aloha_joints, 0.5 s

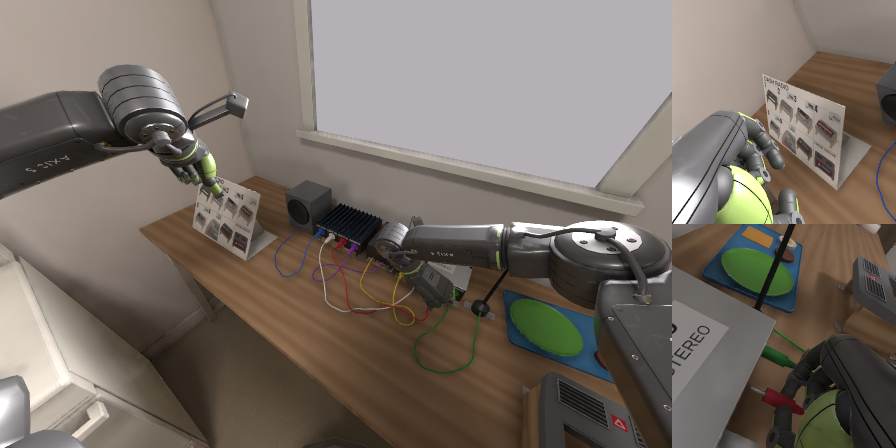R joints 94 12 -117 80 -92 105 4, 491 -160 755, 17 -13 -98, -42 -91 4, 0, tips 18 36 105, 19 56 107, 7 45 63, -10 43 56, -22 42 51. L joints 132 65 -105 117 -108 96 -89, 464 340 1036, 18 -4 -98, -72 -68 -10, 10, tips 17 -29 106, 18 -65 108, 6 -43 74, -10 -40 66, -21 -39 60. Torso joints 287. Base. Head 11 38. Camera 107 18 1269, 77 15 -62, 19 -98 0
[2.309, 1.139, -1.837, 2.044, -1.882, 1.684, -1.559, 0.10, 0.017, -0.029, 0.106, 0.018, -0.065, 0.108, 0.006, -0.043, 0.074, -0.010, -0.040, 0.066, -0.021, -0.039, 0.060, 1.639, 0.214, -2.036, 1.393, -1.599, 1.836, 0.073, 0.00, 0.018, 0.036, 0.105, 0.019, 0.056, 0.107, 0.007, 0.045, 0.063, -0.010, 0.043, 0.056, -0.022, 0.042, 0.051, 0.287, 0.000, 0.000, 0.000, 0.196, 0.661]

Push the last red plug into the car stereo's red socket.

[2.309, 1.139, -1.837, 2.045, -1.882, 1.684, -1.559, 0.10, 0.017, -0.029, 0.106, 0.018, -0.065, 0.107, 0.006, -0.043, 0.073, -0.010, -0.040, 0.066, -0.021, -0.039, 0.059, 1.639, 0.212, -2.038, 1.380, -1.603, 1.833, 0.061, 0.00, 0.020, 0.055, 0.093, 0.023, 0.037, 0.094, 0.007, 0.045, 0.063, -0.010, 0.043, 0.056, -0.022, 0.042, 0.051, 0.287, 0.000, 0.000, 0.000, 0.195, 0.661]
